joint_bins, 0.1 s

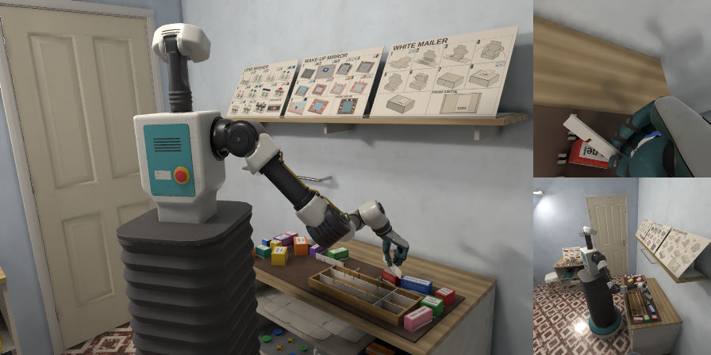R joints -4 42 81 14 -64 66, 365 -578 89, -5 9 -99, 46 -88 -10, 0, tips 15 39 124, 24 55 125, 6 53 126, -10 41 62, -21 39 56. Torso joints 460. Base. Camera -963 -568 699, 93 31 -21, 31 -95 -6

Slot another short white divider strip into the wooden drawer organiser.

125 128 132 128 118 142 1 128 128 128 128 128 128 128 128 128 128 128 128 128 128 128 128 128 128 128
